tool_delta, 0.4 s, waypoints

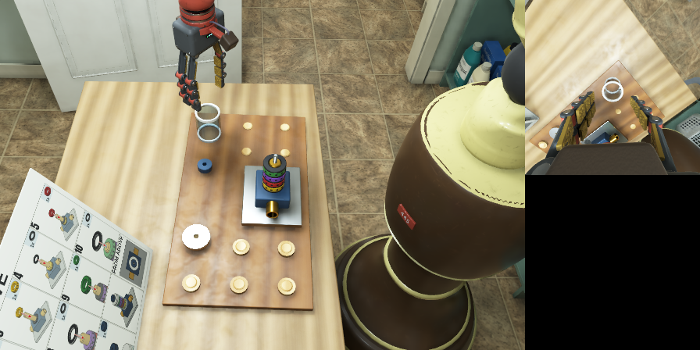R -96 707 754, 2 100 -1, 64 -1 77, 72. Camera 864, 3 80 60, 100 -4 0

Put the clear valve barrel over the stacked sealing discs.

R502501570500501500500
